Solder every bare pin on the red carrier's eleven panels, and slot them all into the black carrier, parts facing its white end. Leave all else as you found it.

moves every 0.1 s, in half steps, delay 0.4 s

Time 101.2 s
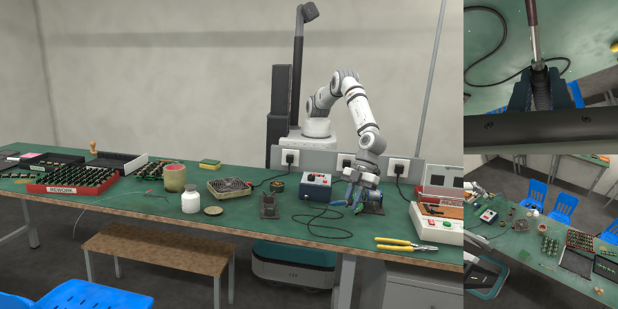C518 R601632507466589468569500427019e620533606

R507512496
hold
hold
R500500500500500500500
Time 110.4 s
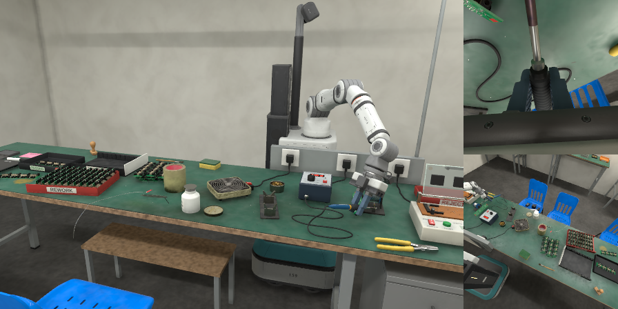C518 R607636505460589477548499412019e625544602

hold
hold
hold
hold
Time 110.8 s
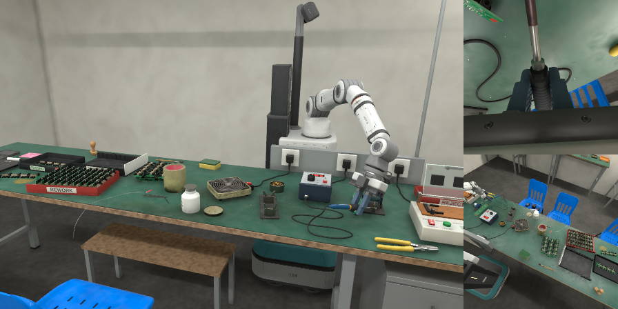C518 R607636505460589477548499412019e625544602

hold
hold
hold
hold
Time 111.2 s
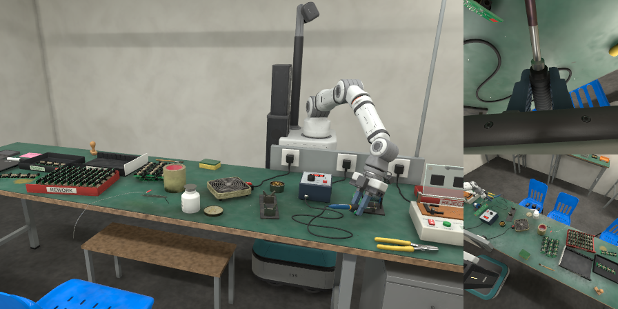C518 R607636505460589477548499413019e625544602

hold
R498496499499498502500
R489480493499484502500
R482468491499470502500
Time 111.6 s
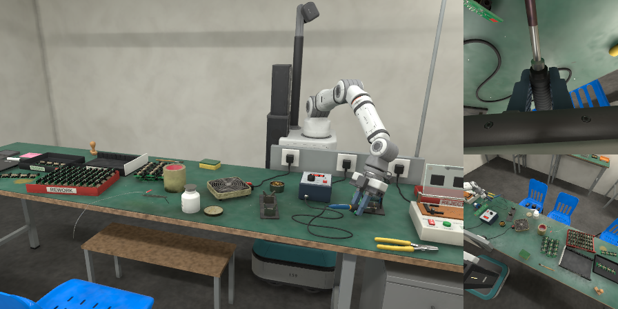C518 R607636505460589477548499413019e625544602

R472476511500464500500
R468498539500464500500
R478524564500462500500
R493542571500464500500
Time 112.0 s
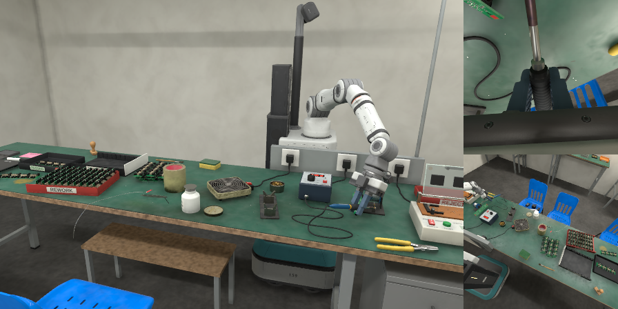C518 R606635504460588475553500415019e624542603

R506542545502478501500
R511530511
R512520495
R507512496
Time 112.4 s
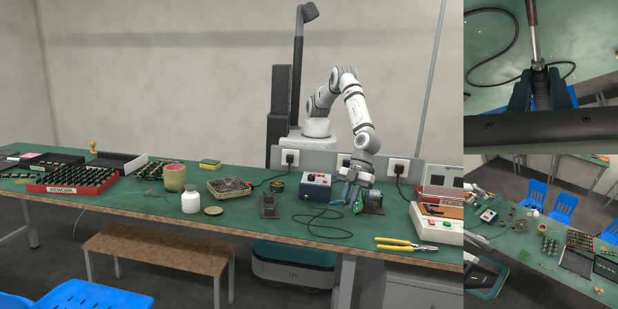C518 R601634511468588465574500432019e618529608

R504504499
hold
hold
hold
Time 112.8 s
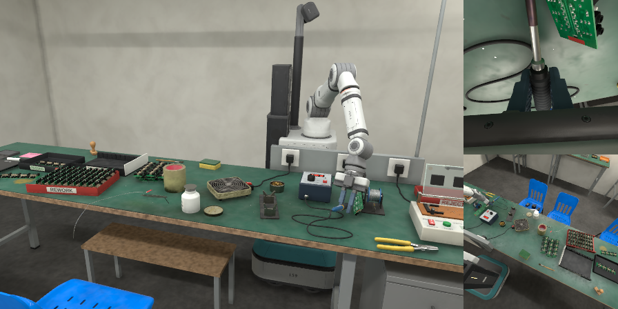C518 R602641516472589463580500440019e618528609

hold
hold
hold
hold
